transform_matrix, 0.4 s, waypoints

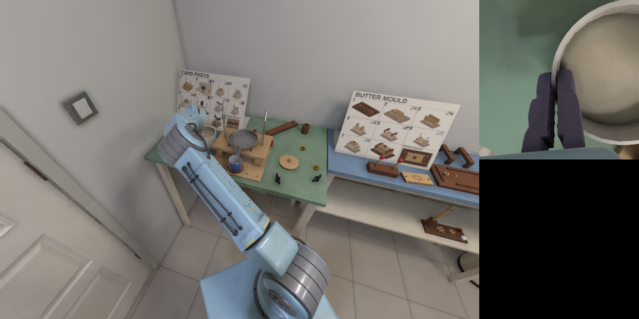R 804 56 71, 50 -4 -87, -7 -100 0, 4. Base. Head -23 46. Camera 14 153 677, 64 -27 -72, -39 -92 0
matrix: 0.864 -0.072 0.498 0.804 -0.063 -0.997 -0.035 0.056 0.499 -0.001 -0.867 0.071; gripper: 0.004
base: 0.000 0.000 0.000
head: -0.402 0.801

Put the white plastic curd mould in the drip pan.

matrix: 0.864 -0.083 0.496 0.812 -0.070 -0.997 -0.046 0.037 0.498 0.005 -0.867 0.217; gripper: 0.000
